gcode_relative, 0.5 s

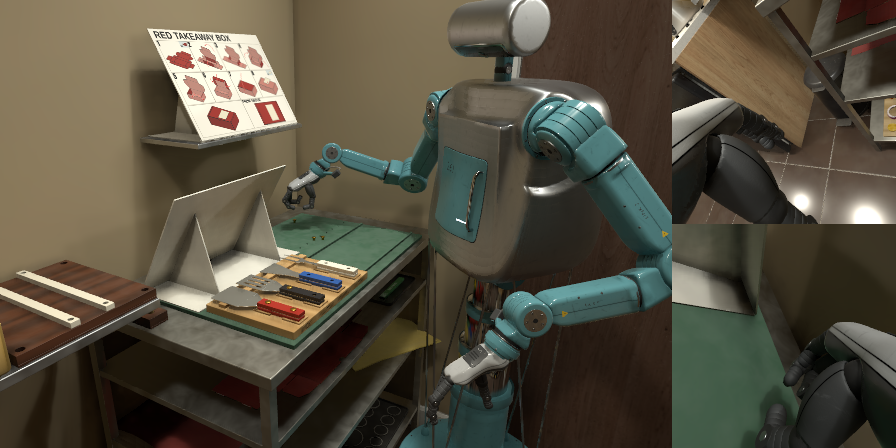R 405 -539 944, 6 0 -100, 100 -8 6, 13, tips 18 27 106, 17 66 107, 6 44 74. L 270 330 804, 0 0 -100, -100 0 0, 96, tips 15 12 123, 21 -106 124, 4 -106 125. Base. Camera 699 999 1432, -25 -91 -32, -96 26 0

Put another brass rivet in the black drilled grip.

T1 G91 G1 X0.5 Y-87.0 Z-46.0 A-0.2 B-0.4 C0.1 S12.6
